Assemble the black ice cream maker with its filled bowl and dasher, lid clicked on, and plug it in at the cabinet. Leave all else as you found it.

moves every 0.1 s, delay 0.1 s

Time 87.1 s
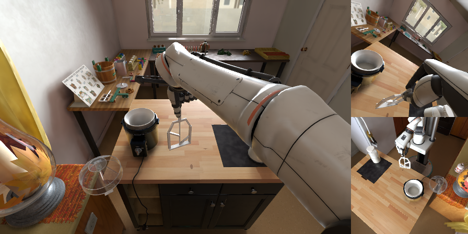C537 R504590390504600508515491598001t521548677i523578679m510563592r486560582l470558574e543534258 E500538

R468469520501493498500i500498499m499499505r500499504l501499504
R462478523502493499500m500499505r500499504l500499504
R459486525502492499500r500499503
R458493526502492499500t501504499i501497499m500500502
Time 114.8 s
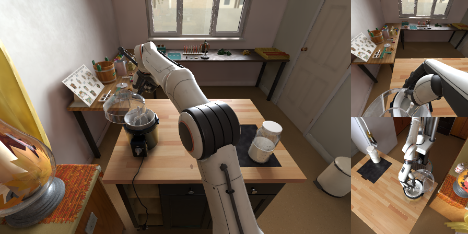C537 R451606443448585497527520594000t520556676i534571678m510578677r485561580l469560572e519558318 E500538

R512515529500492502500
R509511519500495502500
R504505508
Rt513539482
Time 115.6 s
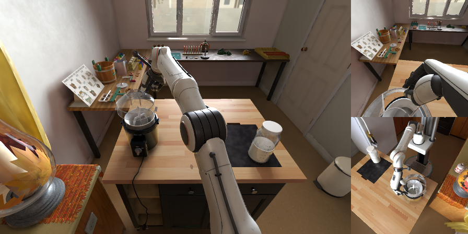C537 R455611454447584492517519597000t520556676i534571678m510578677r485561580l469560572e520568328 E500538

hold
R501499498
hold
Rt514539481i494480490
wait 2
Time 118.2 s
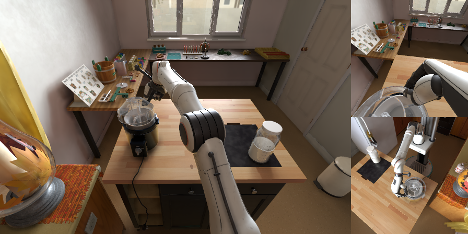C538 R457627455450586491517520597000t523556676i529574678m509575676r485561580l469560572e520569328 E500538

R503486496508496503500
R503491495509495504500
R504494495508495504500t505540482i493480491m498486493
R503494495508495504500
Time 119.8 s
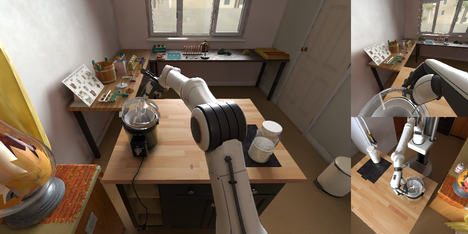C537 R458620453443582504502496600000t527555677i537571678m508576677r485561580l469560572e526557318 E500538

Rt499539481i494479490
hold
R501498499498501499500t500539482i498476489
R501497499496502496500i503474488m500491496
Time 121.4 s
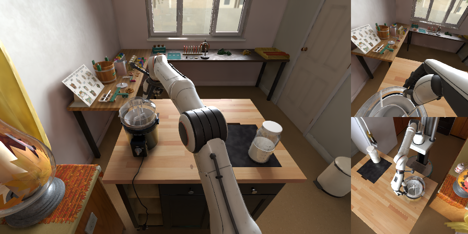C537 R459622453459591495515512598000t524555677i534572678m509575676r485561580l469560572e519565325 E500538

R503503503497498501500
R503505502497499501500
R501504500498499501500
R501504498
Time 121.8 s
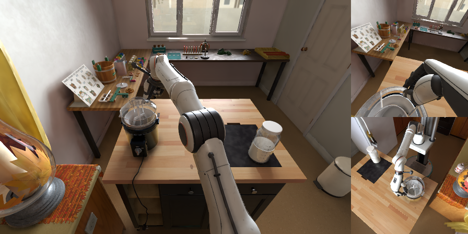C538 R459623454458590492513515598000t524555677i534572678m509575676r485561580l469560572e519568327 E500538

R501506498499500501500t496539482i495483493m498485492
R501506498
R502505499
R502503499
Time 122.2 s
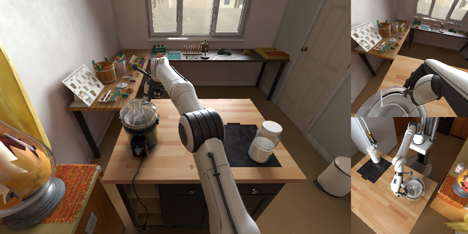C537 R459627454457590491513516598000t523555677i532572678m507574676r485561580l469560572e519569328 E500538

hold
Rt496539482i497482492
hold
hold
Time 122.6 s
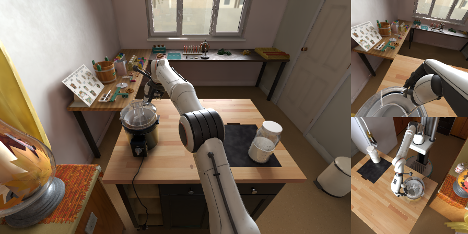C537 R459627454457590491513516598000t523555677i534572678m507575676r485561580l469560572e519569328 E500538

R501501499500500502500t496539482i495487494
R501504499501499503500
R501506499
R501505499
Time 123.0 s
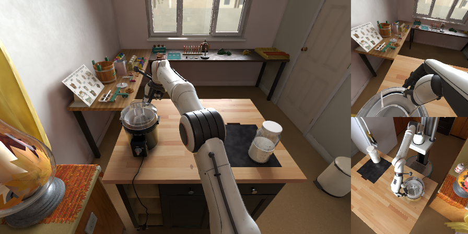C537 R458629454456589491512515598000t523555677i535572678m507575676r485561580l469560572e520568328 E500538

Ri495485494
hold
hold
hold
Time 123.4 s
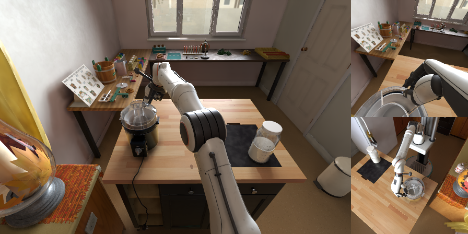C537 R458630455455589492512515598000t522555677i535572678m507575676r485561580l469560572e520568328 E500538

hold
R500499499
R499499500500500500500t496529488i496489495m501488494
R499499500t498510497i499496499m500496498
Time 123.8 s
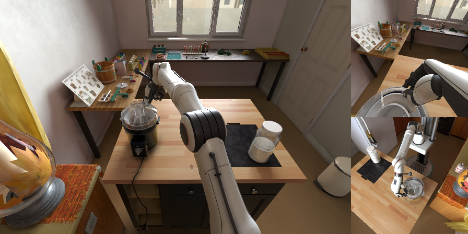C537 R458630455455589491512515598000t522555677i535572678m507575676r485561580l469560572e520569328 E500538

Rt500499500i500501500m499500500
Rt500499500i500502500m499501500
Rt500499499i500503500m500502500
Rt500500499i500503500m500503500
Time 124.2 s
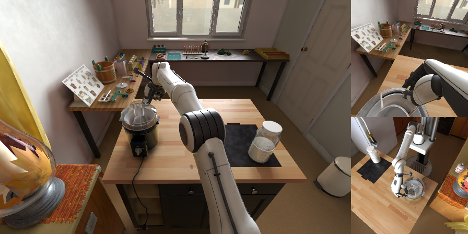C537 R458630455455589491512515598001t523552677i535573678m507575676r485561580l469560572e520569328 E500538

R501499499t499496499i500507500m500507501r500499502l500499502
Rt499491499i500516501m501513501r500500505l500500504
Rt498491500i499512500m501510502r500499506l501498505
Rt499496500m502505501r501495506l502497508
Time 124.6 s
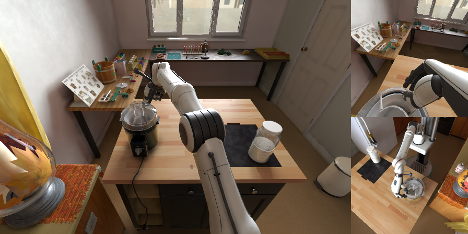C537 R458630455455589491512515598013t522548676i535581678m507583676r485560582l468559574e520569328 E500538

R501496499t500501501r501496506
R503486499t500502500r500499506l500500504
R504475498r500501505l500500503
R504466495501499498500r500500503
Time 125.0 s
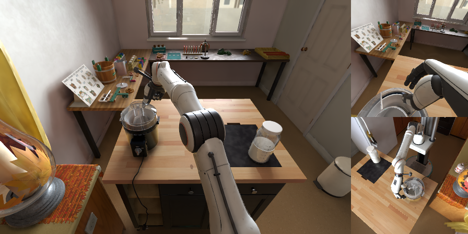C537 R458627455455589491512515598023t522544677i534588678m509588677r486557591l469556582e520569328 E500538

R501463492502498496500t500503500i500497500m500498500r500500502l501499502
R496466485503496492500t500504500i500495500m500496500
R492472478503494488500t500504500i500495500
R489476473504492486500t500504500i500494500m500496500
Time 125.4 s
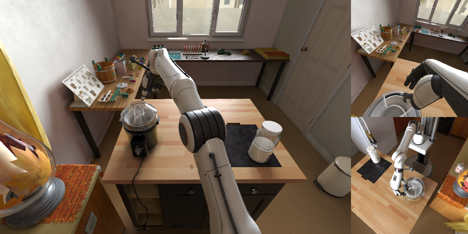C537 R458614452461592493510512599018t522547676i534585678m509586678r486557593l470556585e519566326 E500538

R488481472504492485500t500504500i500495500m500496500
R489487472504492485500t500504500i500494500m500496500
R490493473504493486500t500504500i500494500m500496500
R493500474503494488500t500504500i500494500m500496500
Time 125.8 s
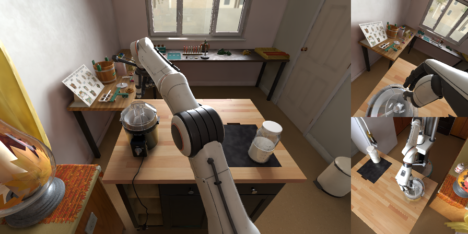C537 R454606440485599497499503600006t522552676i534578678m509581678r486557594l470556585e514558316 E500538

R495505477503495489500t500504500m500496500
R497508482502496492500t499504500m500496500
R498509487501497495500t499504500m500496500
R500509494t500503499i499498499m500499499
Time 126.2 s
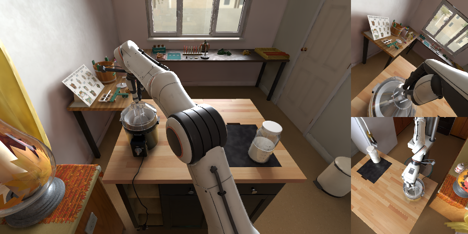C537 R452608432498600500493500600000t522556677i534573678m509576678r486557594l470556585e513554310 E500538

R501509498t502515495i498493497m499494497r500500497l500500497
R501510500t503528488i496486494m499487493r500500496l501500496
R501513500t505538482i495482492m499483491r500500496l501501496
R501517500i495483492r500500496l501501496
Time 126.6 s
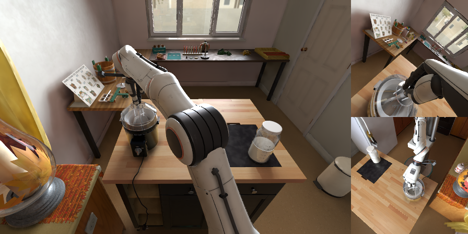C537 R452611432500600501492499600000t521561675i534571677m509572676r486557590l470556582e513554310 E500538

R501520499r500500496l501501496
R501521499r500501496
Rr500501496l500501497
Rr499501496l500501497
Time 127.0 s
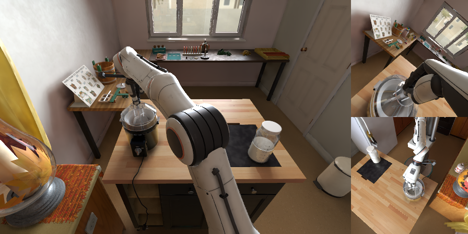C537 R451611432499600502492498600000t522561675i534570677m512572676r486557586l470557578e513553310 E500538

Rr499501496l500501497
R500521500l500501497
R500523500r500502498
R500526500r500502498l500501498
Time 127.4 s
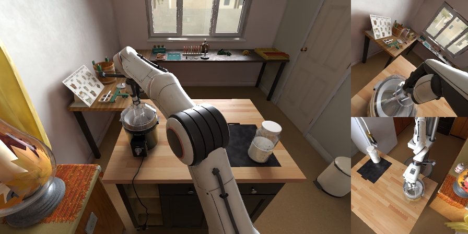C537 R451611432499600502492498600000t522561675i534570677m512572676r486559581l469559573e513553310 E500538

hold
Rr499502499
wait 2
R500515499t503530487i495487494m496488494r500501499
R501503500t503526489i496489495m496490495
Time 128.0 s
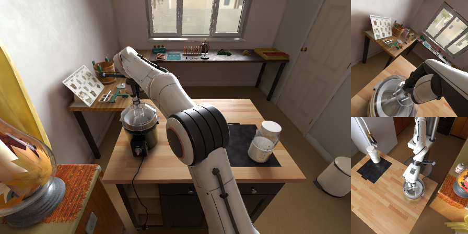C537 R451611432499600502492498600000t522561675i534571677m512572676r485561580l469559572e513553310 E500538

R503493503498501501500t502516493i498495497m497495497r500499502l501499502
R506484508498503504500t501497499i501512502m500507500r500499506l501497508
R508484516497505509500t500484501i502515501m501516501r500497512l501498508
R509492522496507513500t500482502i502518502m500515502r500498506l501498509
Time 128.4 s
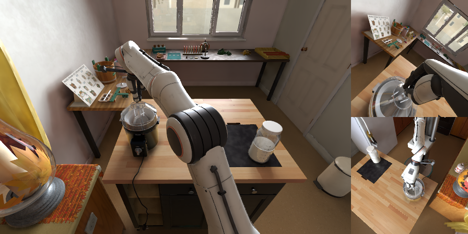C537 R452607434495600499495501600000t522561674i534577678m510575676r486560584l469557577e513555311 E500538

R511501527495508515500i500509500m499510502r500499503
R510504527495508515500r500500503l501499504
R510511524496507515500
R509519522496507514500r500500503
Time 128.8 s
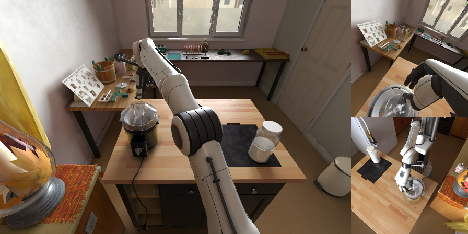C537 R455609446471595492506510599024t522544677i534589678m509589678r486558592l470555584e516564323 E500538

R508524519497506512500r500499502
R506526515497505510500
R505523511498505508500
R504520508499504506500
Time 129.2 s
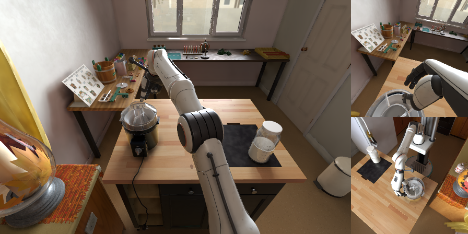C537 R457619453458590490511516598024t522544677i534589678m509589678r486557593l470555585e518569328 E500538

R502517504
R500516501500501502500
R498516499
R499515498
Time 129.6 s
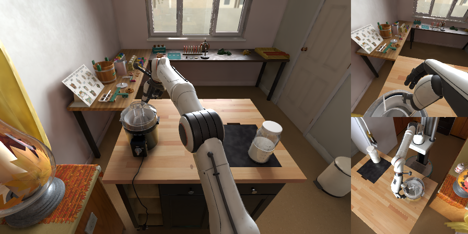C537 R456627455453588490513518598024t522544677i534589678m509589678r486557593l470555585e519570329 E500538

R500508498
hold
R501498499
Rt500503500i500496500m500497500
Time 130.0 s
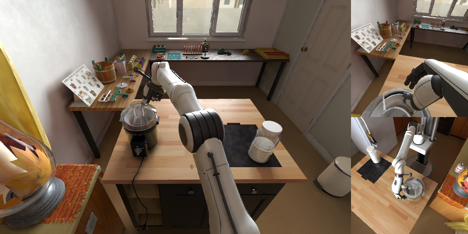C537 R456629455453588490513518598024t522543677i534589678m509589678r486557593l470555585e519570329 E500538

Rt500505500i500494500m500495500
Ri500493500m500495500
Rt500504500i500493500m500495500
Rt500504500i500493500m500495500
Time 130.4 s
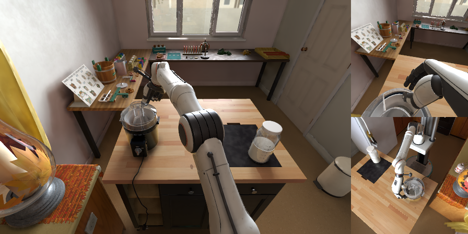C537 R456630455453588490513518598013t522548677i534582679m509583678r486557593l470555585e519570329 E500538

Rt499504500i500493499m500495500
Rt499504500i500493499m500495500
Rt500502500m500495500
Ri499500500m500499500
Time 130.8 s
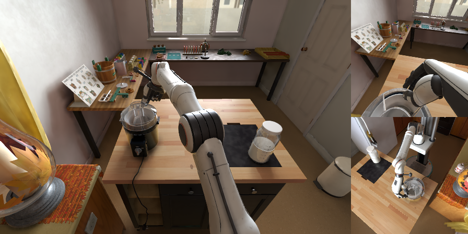C537 R456630455453588490513518598003t521552677i534574678m509578678r486557593l470555585e519570329 E500538

Rt501507498i499499499m500498498r500500499l500500499
Rt501513496i498497498m499495497r500500496l501500496
Rt501515495i499494498m499493497
Rr500500496l501501496
Rm500493497r500500496l501501496
